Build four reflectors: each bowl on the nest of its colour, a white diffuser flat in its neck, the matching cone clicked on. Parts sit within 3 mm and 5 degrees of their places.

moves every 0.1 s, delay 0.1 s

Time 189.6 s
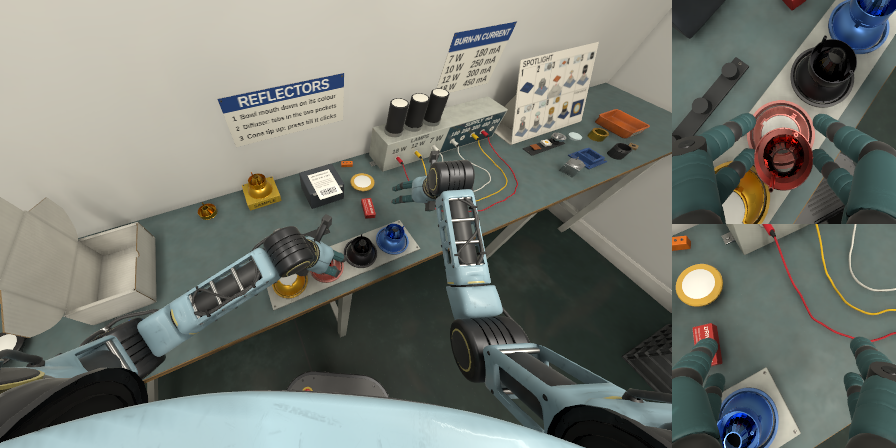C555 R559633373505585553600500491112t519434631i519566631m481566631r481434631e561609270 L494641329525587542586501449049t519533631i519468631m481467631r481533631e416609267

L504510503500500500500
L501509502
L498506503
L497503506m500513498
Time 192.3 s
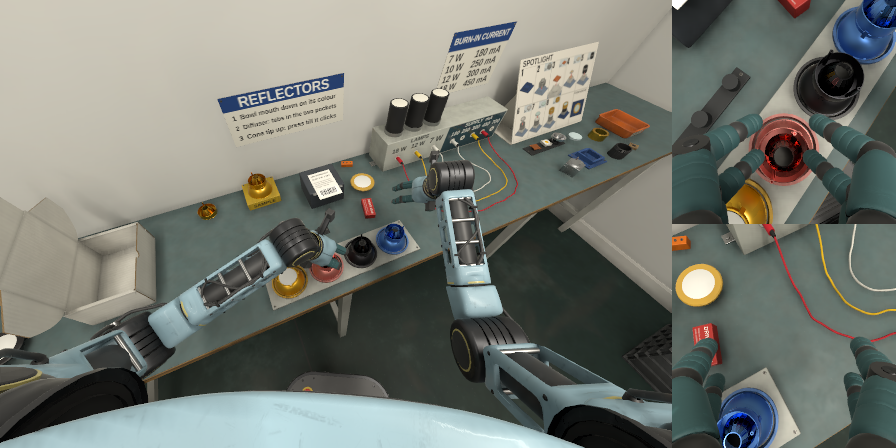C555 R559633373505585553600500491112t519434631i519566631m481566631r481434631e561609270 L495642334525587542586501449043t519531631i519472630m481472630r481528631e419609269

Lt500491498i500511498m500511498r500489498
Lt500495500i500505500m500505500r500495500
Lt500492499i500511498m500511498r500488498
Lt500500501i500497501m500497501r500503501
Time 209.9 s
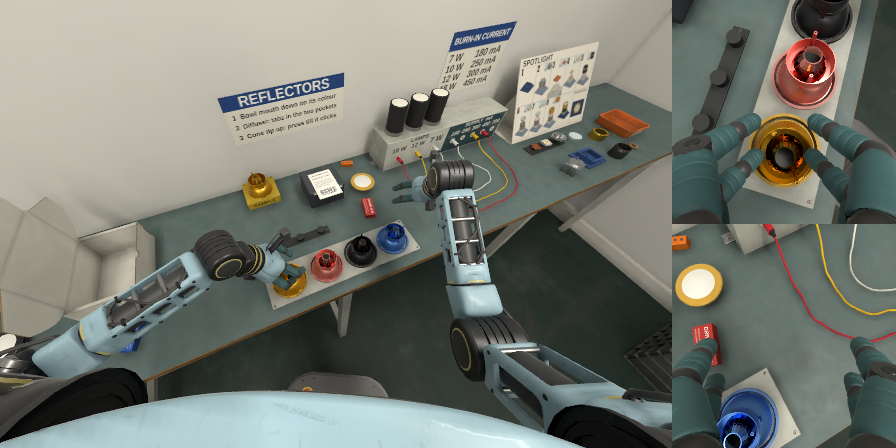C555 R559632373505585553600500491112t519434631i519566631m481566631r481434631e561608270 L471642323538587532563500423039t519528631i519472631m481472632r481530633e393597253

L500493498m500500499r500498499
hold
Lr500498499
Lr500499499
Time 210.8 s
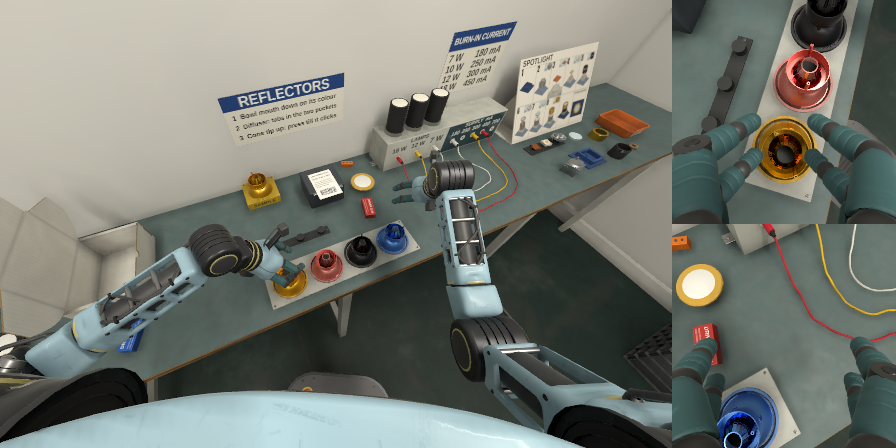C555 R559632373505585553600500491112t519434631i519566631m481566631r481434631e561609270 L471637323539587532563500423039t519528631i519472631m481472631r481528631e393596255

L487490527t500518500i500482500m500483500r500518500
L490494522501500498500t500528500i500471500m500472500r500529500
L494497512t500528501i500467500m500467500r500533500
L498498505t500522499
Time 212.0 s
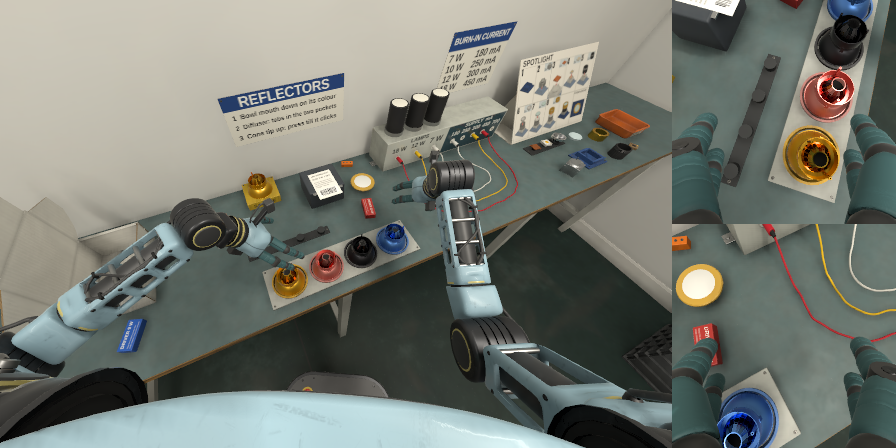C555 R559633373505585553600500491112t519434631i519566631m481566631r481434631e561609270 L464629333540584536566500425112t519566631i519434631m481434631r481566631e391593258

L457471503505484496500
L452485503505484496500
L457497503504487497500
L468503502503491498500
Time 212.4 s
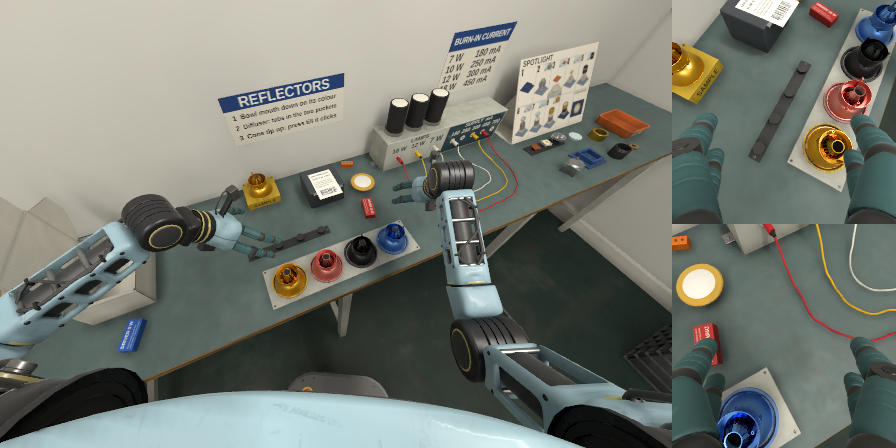C555 R559632373505585553600500491112t519434631i519566631m481566631r481434631e561609270 L448620335536580548580500439112t519566631i519434631m481434631r481566631e381581248

L482504501
hold
L499500499
hold
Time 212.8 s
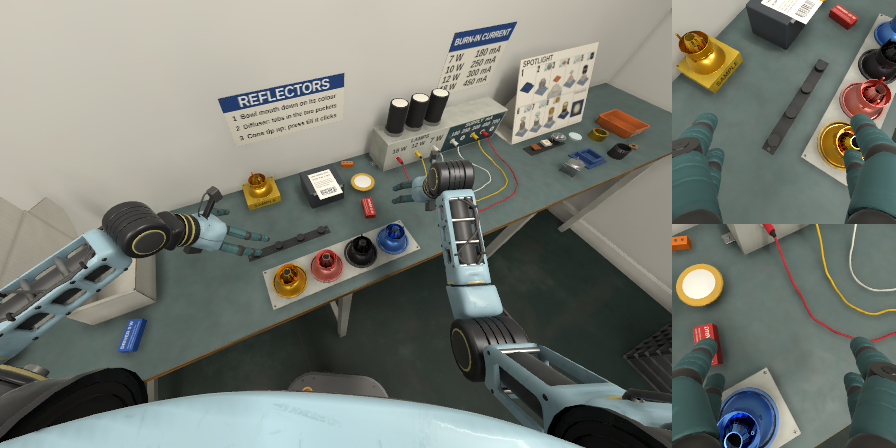C555 R559632373505585553600500491112t519434631i519566631m481566631r481434631e561609270 L443621335535579551582500443112t519566631i519434631m481434631r481566631e380580245

hold
hold
hold
hold
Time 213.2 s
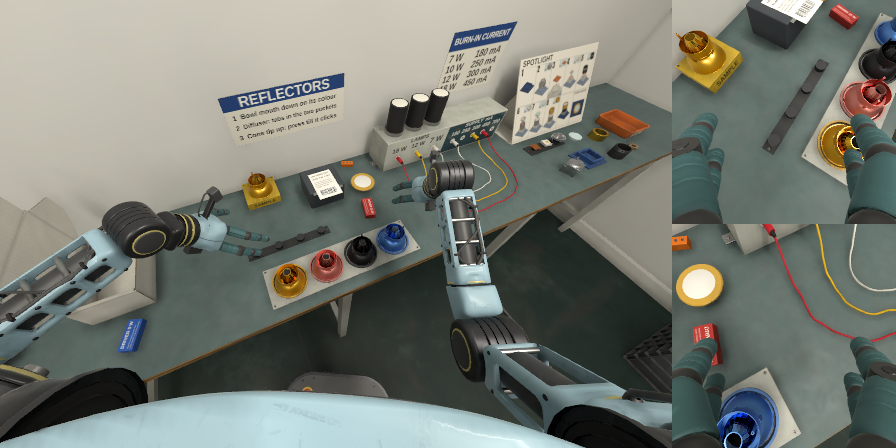C555 R559632373505585553600500491112t519434631i519566631m481566631r481434631e561609270 L443621335535579551582501443112t519566631i519434631m481434631r481566631e380580245

hold
hold
hold
hold
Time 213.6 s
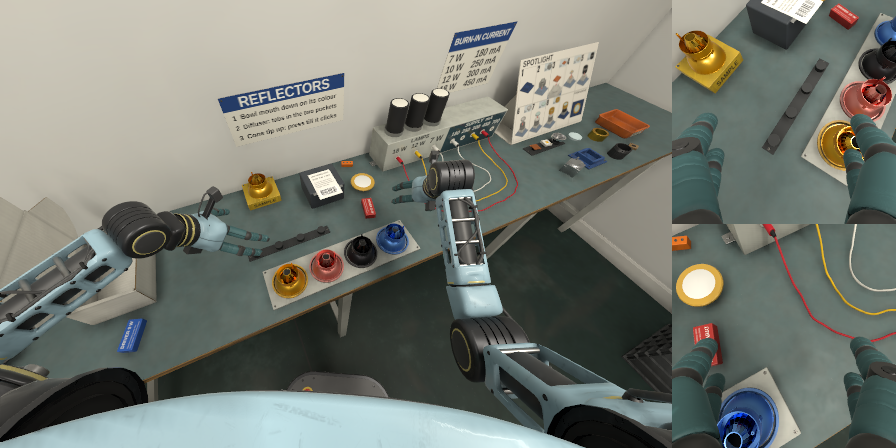C555 R559632373505585553600500491112t519434631i519566631m481566631r481434631e561609270 L443621335535579551582501443112t519566631i519434631m481434631r481566631e380580245

done
